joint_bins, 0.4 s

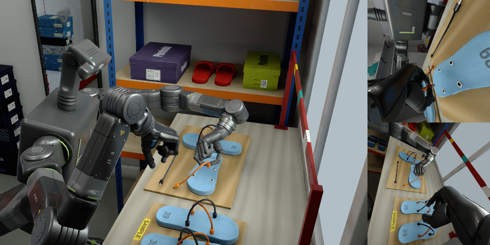R joints 109 61 -38 104 108 -105 5, 427 -281 255, 0 1 -100, 67 74 1, 11, tips 15 29 124, 15 65 125, 6 44 74, -10 40 66, -21 39 60. L joints 106 14 -83 52 142 -96 -141, 563 -26 76, 8 -67 -74, 99 14 -3, 2, tips 18 -34 106, 18 -56 108, 6 -45 63, -10 -43 56, -22 -42 50. Torso joints 134. Base. Camera 537 -1055 766, -5 89 -45, 100 8 3

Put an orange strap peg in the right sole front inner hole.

129 128 128 128 128 128 128 28 128 128 128 128 128 128 128 128 128 128 128 128 128 128 128 100 134 159 138 113 150 112 1 128 128 128 128 128 128 128 128 128 128 128 128 128 128 128 128 128 128 128
